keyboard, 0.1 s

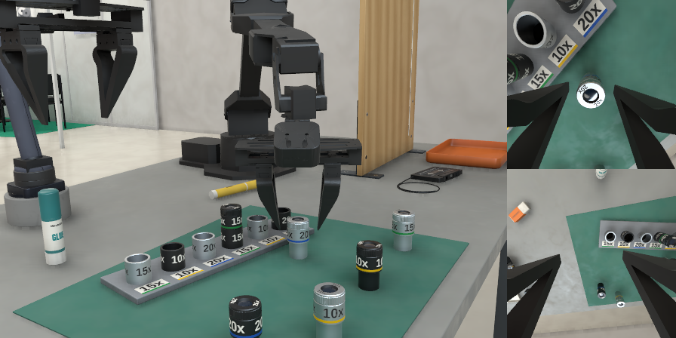R -180 51 520, -2 100 0, 65 1 76, 66. L 52 210 621, 0 100 5, 100 0 -9, 48. Camera 258, -1 22 98, 100 3 0

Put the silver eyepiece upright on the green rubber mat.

L> r14 s1 z14
